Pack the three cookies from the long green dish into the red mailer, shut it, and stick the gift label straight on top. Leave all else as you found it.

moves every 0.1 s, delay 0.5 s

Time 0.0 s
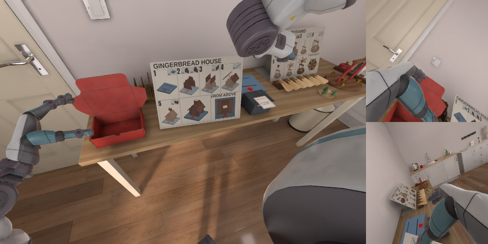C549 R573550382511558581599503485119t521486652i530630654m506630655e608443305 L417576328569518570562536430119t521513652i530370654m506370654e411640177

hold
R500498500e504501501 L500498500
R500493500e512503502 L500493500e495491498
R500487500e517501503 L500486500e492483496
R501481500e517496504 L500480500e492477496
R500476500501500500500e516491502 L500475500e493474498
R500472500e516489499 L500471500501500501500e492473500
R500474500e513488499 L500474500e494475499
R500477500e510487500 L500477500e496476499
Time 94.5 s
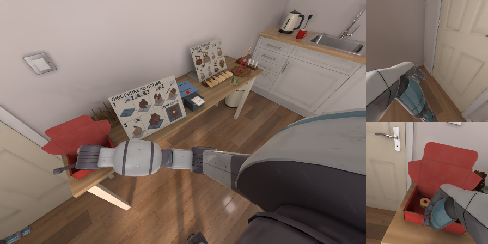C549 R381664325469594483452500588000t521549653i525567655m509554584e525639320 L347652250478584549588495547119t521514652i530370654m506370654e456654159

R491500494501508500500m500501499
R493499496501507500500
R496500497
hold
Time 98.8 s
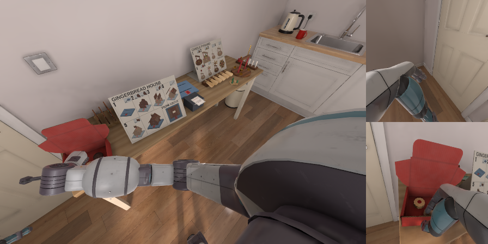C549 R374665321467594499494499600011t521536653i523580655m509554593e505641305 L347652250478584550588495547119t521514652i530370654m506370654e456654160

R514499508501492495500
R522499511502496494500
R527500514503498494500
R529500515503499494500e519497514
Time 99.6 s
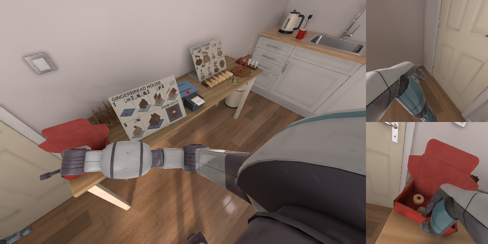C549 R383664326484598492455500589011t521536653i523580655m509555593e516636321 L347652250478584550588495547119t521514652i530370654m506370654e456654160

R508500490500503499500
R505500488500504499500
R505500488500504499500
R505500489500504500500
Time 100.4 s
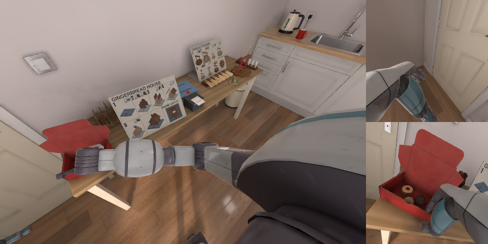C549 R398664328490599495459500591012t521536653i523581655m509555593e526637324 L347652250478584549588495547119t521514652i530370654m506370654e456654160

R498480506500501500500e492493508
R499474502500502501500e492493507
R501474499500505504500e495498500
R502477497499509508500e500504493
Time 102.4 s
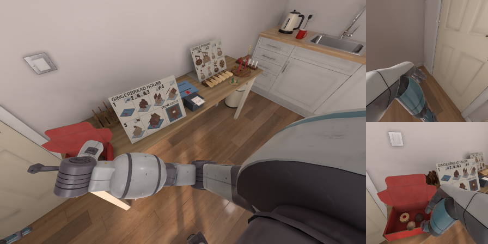C549 R400636319447585506511500599011t521536653i523580655m509555593e524647307 L347652250478584550588495547119t521514652i530370654m506370654e456654160

B500507497
B499512496
B499516494
B499519493
B499522492
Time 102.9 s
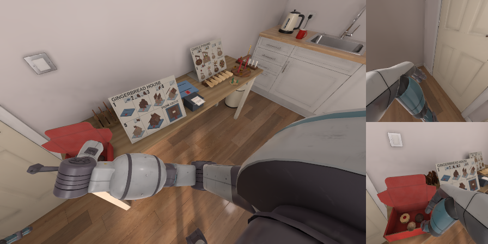C549 R400636319447585506511500599011t521536653i523580655m509555593e524647306 L347652250478584549588495547119t521514652i530370654m506370654e456654159

B499525491
B499528489
B499531488
B499534488
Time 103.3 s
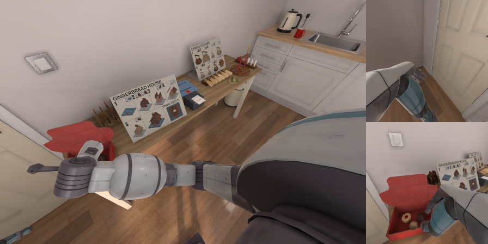C549 R400636319447585506511500599011t521536653i523580655m509555593e525647307 L347652250478584549588495547119t521514652i530370654m506370654e457655160

B499536488
B498537487
B498538486
B499539485
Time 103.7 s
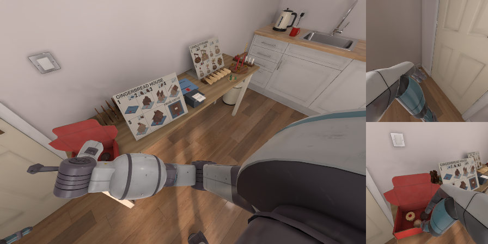C549 R400636319447585506511500599011t521536653i523580655m509555593e525647307 L347652250478584549588495547119t521514652i530370654m506370654e457654160

B499539485
R499501501 B499539485
B498539486
B498539486
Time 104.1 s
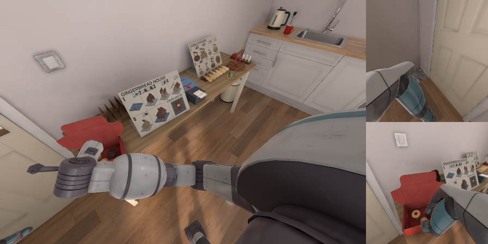C549 R400636319447585506511500599011t521536653i523580655m509555593e525647308 L347652250478584549588495547119t521514652i530370654m506370654e458654161

B498537487
B499536487
B499534488
B499531488
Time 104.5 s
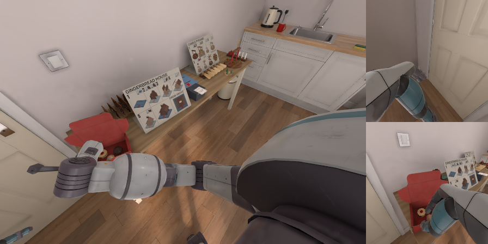C549 R400636320447585506511500599011t521536653i523580655m509555593e526647308 L347652250478584549588495547119t521514652i530370654m506370654e458654161

B499528489
B499526490
B499523492
B499520493
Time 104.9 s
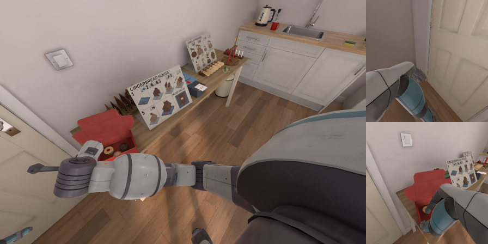C549 R400636320447585506511500599011t521536653i523580655m509555593e525647308 L347652251478584549588495547119t521514652i530370654m506370654e458655161

B499516494
B499512496
B500508497
hold
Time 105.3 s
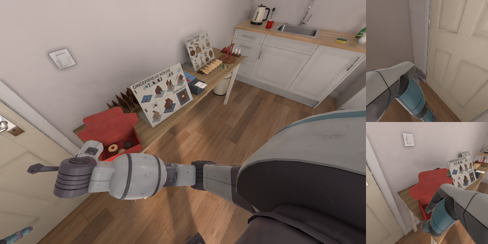C549 R400636320447585506511500599011t521536653i523580655m509555593e525647307 L347652250478584549588495547119t521514652i530370654m506370654e457654160

hold
hold
hold
hold
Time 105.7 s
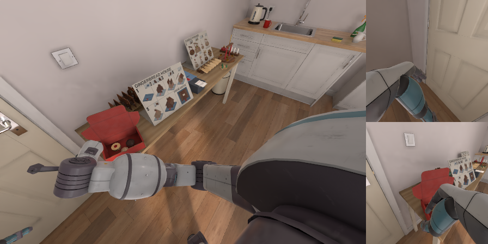C549 R400636320447585506511500599011t521536653i523580655m509555593e525647307 L347652250479584550588495547119t521514652i530370654m506370654e456654160

hold
hold
hold
hold
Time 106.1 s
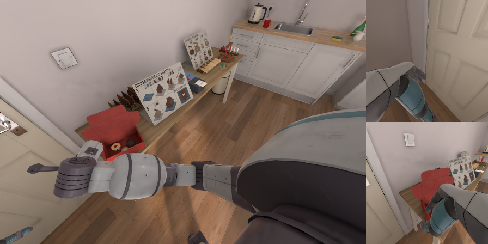C549 R400636320447585506511500599011t521536653i523580655m509555593e524647306 L347652250478584549588495547119t521514652i530370654m506370654e456654159

Li499500500m500502500
Li497500500m500524498
Li494500500m500553482
Li493500499m502567454
Lm503549449
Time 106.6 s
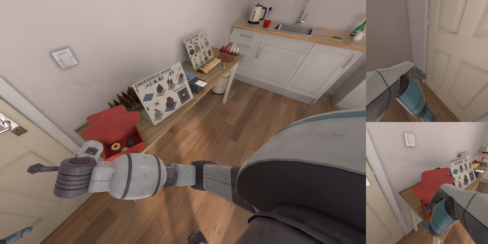C549 R400636320447585506511500599011t521536653i523580655m509555593e524647306 L347652250478584549588495547119t521514652i530370654m506370654e456654159

Lm502522463
hold
Lm500502492
Li499501500m500500494
R501502501501499500500t500499500i500502500 L500498501500502498500t500497501i499504501
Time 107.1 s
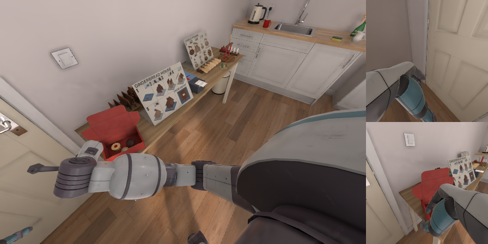C549 R400636320447585506511500599011t521536653i523580655m509555593e524647306 L347652250478584549588495547096t521514652i524372653m506424635e456654160

R502505503502499499500 L501494502501505495500t500493501i500507500
R503507504503498499500 L501490504502509491500t500490501i500507499
R503507504504498499500 L501487506502512487500t500489501i500508499
R503508505505497499500 L501484510504515482500t500490500i500508499
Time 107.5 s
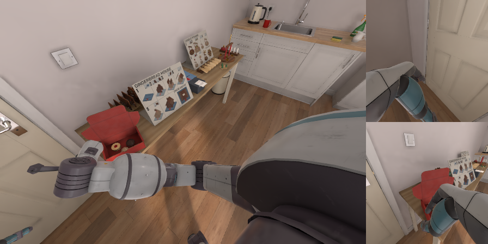C549 R400636320447585506511500599011t521536653i523580655m509555593e524647306 L347652250478584549588495547083t521514652i522374654m508446598e456654160

R503508505505497499500 L501483515506518478500t500490500i500509500
R504509506506496498500 L502483519507519476500t500489500i500510500
R504510506507496498500 L503483523509519474500t500489500i500511500e445487512
R504511506508495498500 L504484528510516472500t500489500i500511500e441479499
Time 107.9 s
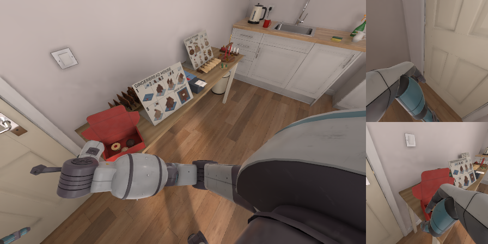C549 R400637321448585508510497599013t521535653i523582655m509555593e526647307 L348650251488585552591488541072t522507653i522384655m508446593e451654159

R504510505508495498500 L504485531510513471500t500490500i500505500e441474494
R504510505508495498500 L506485537510509470500t500490500i500505500e447474499
R505512507509495498500 L508486544510505469500t500497500i500506500m500500499e454477506
R505512507510494498500 L510487552506500468500t501486498i502519497m500500496e457477511
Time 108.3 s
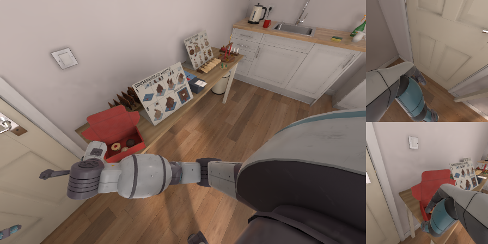C549 R402641323449585512505489599013t521535653i523582655m509555593e531646310 L350643258524579557590460517054t522494653i521395654m508446593e433652164

R506512508510494498500 L512489557501495469500t500501500i500501500m501500500e467486527
R505511507509494498500 L512489561496492471500t500499500i500498500m500500501e470489536
R505512506508494498500 L513492563490490473500t499504501i498491502e474491545
R504510506507495498500 L512492564485490476500e470484547
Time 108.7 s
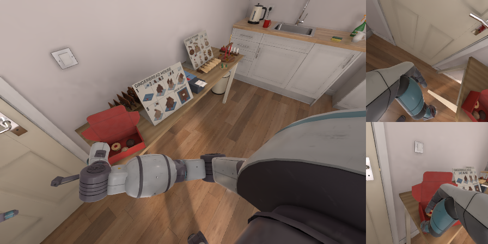C549 R404645326451585519498477597013t521535653i523582655m509555593e537645315 L355636271563552558567426493036t522481653i522404655m508446593e410642164

R504509506507496498500 L512494565482492478500i500498500e469479552
R504509505506496499500 L511497563480494481500e467474553
R504509505505496499500 L509500560479495484500e475476561
R503508504504497499500 L507501558479497487500e481474564
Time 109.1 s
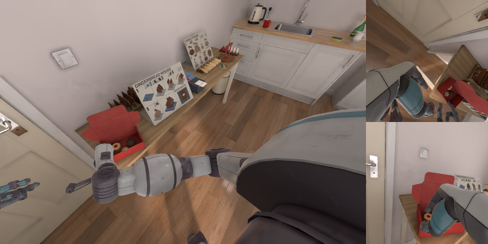C549 R406650329452584527488463592013t521535653i523582655m509555593e543643320 L360629295576518563529405493028t522477653i522411654m509446592e394635174

R503507504503498499500 L507503557481499489500e479466561
R503507504503498499500 L505504549484499491500e481464551
R503506504503498499500 L502505535488499494500e491475541
R502504502502498500500 L501503521493500497500
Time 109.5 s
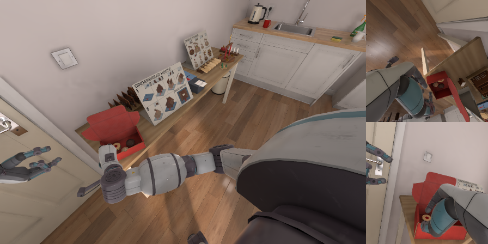C549 R408654332453582533482454587013t521535653i523582655m509555593e548641323 L365626322573510568496402518031t521478654i522407655m508446592e381627196

L501502509
L500500502
hold
hold
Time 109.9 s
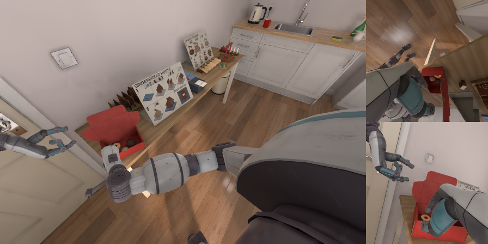C549 R409657333453581536478450583013t521535653i523582655m509555593e551640324 L368628345573515566478413544031t521478654i522407654m508446592e373614221

R499504505 L504499510499500500500
R498509509 L510496520t500499499
R498515508e500500501 L521496525499500499500
R500519504e500501499 L529499522t500498500i500501500
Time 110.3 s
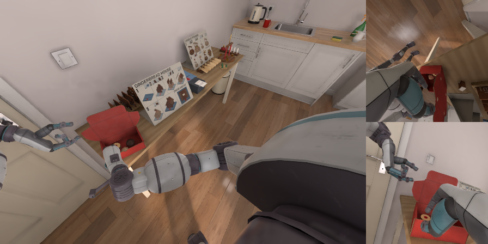C549 R409658334453580537476448582013t521535653i523582655m509555593e552639325 L368629351574517565476417549031t521478654i522407654m508446592e373611229

R501518500e501502497 L531500520500500500500t500497500i500502500
R501513498e501502496 L528498517502500502500t500493499i500507499m500500498
R501509496e501502497 L521499512508500506500t500498500i500502500m500500501
R502506497 L514500506515500510500t500498500i500503500m500500501
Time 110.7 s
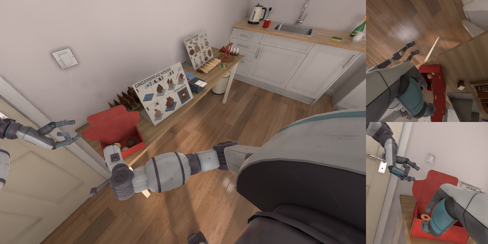C549 R409660336453580537476448582013t521535653i523582655m509555593e552639326 L370628355574517565475417550031t521477653i522407654m508446592e374610233

R502502497 L507500499520499513500t500498500i500502500m500500501
L504500495523497515500t501491499i501509499m500500496
L503502493522496515500t501485497i502515497
L503502493520496513500t501482496i503518496m500500496
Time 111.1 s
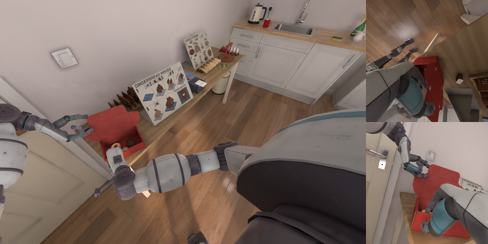C549 R409667337452580537476448582013t521535653i523582655m509555593e553640325 L382627364574517565476417550026t521474653i522409654m508446592e378612238

Ri500498499 L504502495518495513500t499484496i502517496m500500496
L504504495517493515500i502513497m500500496
Ri500497499 L505505495517490516500t497491498i501508499m500500496
L506506495517488517500t497494499i500504500m500500496
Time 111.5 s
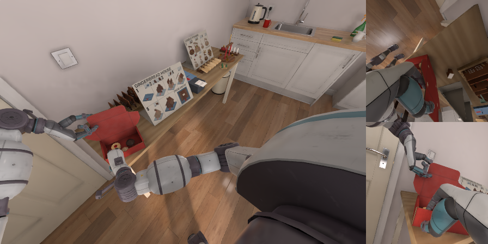C549 R410668335452580537476448582014t521535653i523583655m509555593e554640324 L386627365571513570492404526022t522471653i522411654m508446592e380619228

L506506495516488518500t497497500i500501500m500500496
Ri500497500 L506506496516489518500t497499500i500499500m500500498
L505506497516492518500t499500500i500499500m500500501e523518474
L504507497515494518500t499500500i500501500m500500503e521515478
